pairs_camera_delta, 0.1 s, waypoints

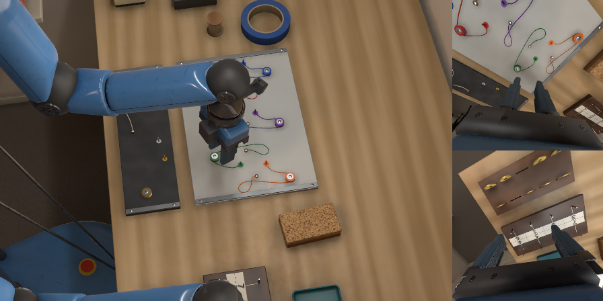R -6 331 1276, 2 48 88, 7 -88 47, 94. L -9 -1 1467, -6 52 85, 55 73 -41, 31. Base. Camera 1372, -2 -48 -88

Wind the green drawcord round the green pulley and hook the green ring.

R: position x=+0 y=+0 z=+0 | L: position x=-22 y=-10 z=-22 rotation rx=+2.7 ry=+1.3 rz=-5.8 grip=+47 | base forward=+0 left=+0 turn_left=+0.0
